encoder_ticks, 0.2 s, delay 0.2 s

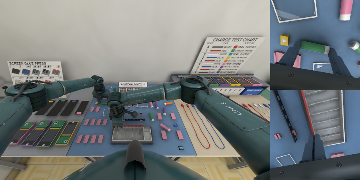R joints 81 0 -104 88 -98 76 0, 374 83 68, 0 0 -100, -100 0 0, 2. L joints 79 28 -104 57 -88 68 -154, 580 239 25, 1 0 -100, -7 -100 0, 64. Torso joints 429. Base. Head 0 41. Camera 113 0 565, 75 0 -66, 0 -100 0
2974,2042,863,3046,928,2911,2053,2,2944,2369,860,2695,1048,2818,292,64,429,0,0,2048,2048,2518

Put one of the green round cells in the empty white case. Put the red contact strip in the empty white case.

2968,2041,859,3042,924,2907,2051,0,2944,2369,861,2694,1048,2818,292,62,429,0,0,2048,2047,2517
